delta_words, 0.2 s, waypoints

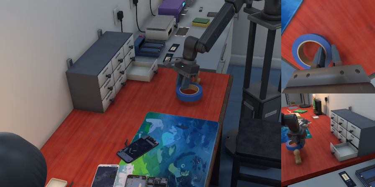R 118 798 1244, -25 95 -18, -60 0 80, 22. Camera 855, -4 56 83, 100 8 0

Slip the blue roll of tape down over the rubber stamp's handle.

R right 4 up 36 away 14 ccw 10 close 22
